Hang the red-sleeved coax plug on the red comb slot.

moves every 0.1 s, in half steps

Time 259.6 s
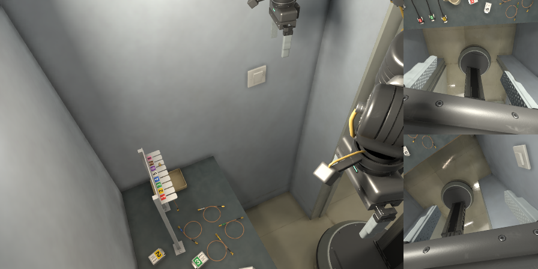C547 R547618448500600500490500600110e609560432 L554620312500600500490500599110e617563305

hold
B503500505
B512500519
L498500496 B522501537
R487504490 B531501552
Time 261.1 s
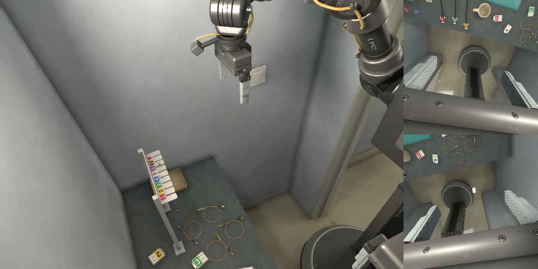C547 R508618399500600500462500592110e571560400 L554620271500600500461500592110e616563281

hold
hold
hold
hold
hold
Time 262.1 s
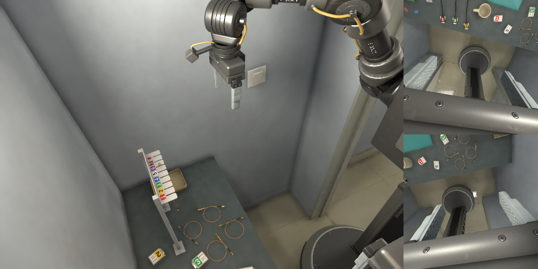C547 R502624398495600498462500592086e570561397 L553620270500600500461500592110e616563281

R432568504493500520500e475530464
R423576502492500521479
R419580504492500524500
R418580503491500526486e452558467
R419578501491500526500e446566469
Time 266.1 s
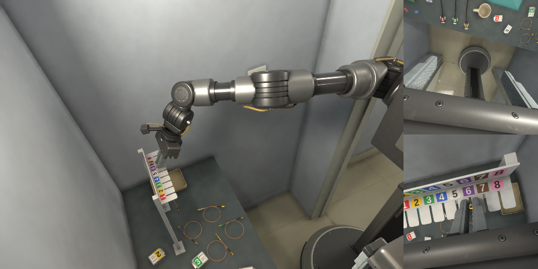C547 R440688393454587482463500593007e532618396 L553620270500600500461500592110e616563281

R500498500
hold
R500496500
R500492500
hold
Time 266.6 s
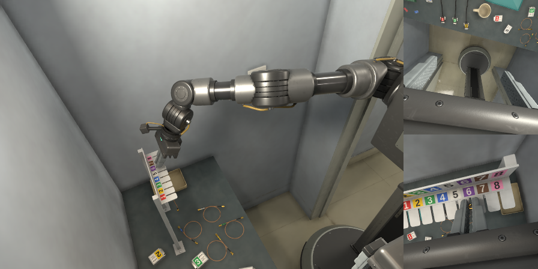C547 R439687393454587482463500593007e532617397 L553620270500600500461500592110e616563281

hold
hold
R508500503
R515500506
R523500510
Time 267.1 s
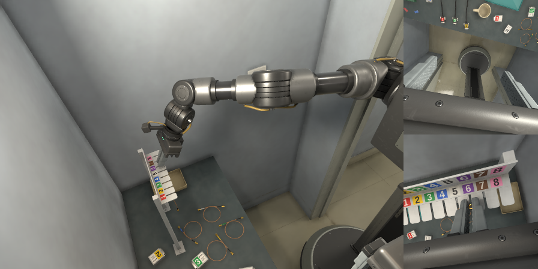C547 R441687394454587481463500593007e533616395 L553620270500600500461500592110e616563281

R527498508
R532498497
R536498482
R535500466e524484451
R535500454e528484449
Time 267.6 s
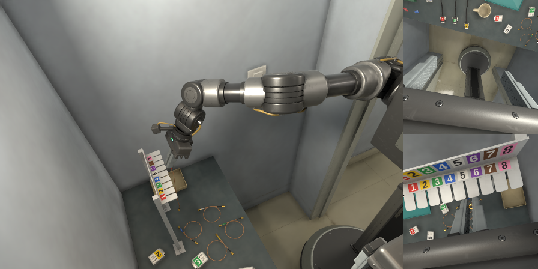C547 R449687390453586481463500593007e537612385 L553620270500600500461500592110e616563281

R530500447e529486452
R526500445
R522500447
R521500446
R521500446
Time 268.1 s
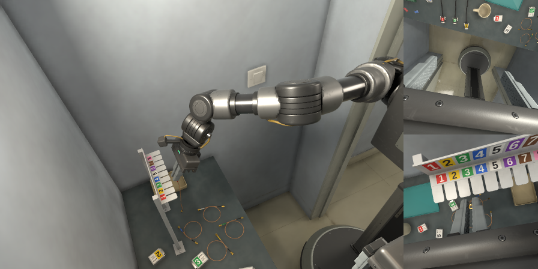C547 R455687377453587482463500593007e544611374 L553620270500600500461500592110e616563281

R521500446
R514498451
R504498458
R493500472
R485500486
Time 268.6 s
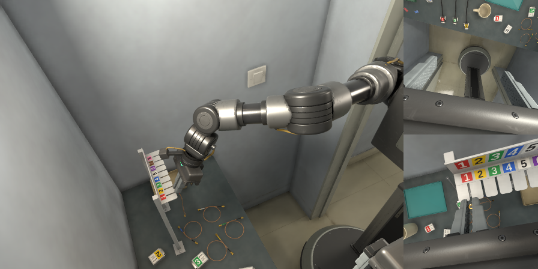C547 R457687366454587482463500593007e548611367 L553620270500600500461500592110e616563281

R479500494
R479500494
R480500493
R480500493
R483500492
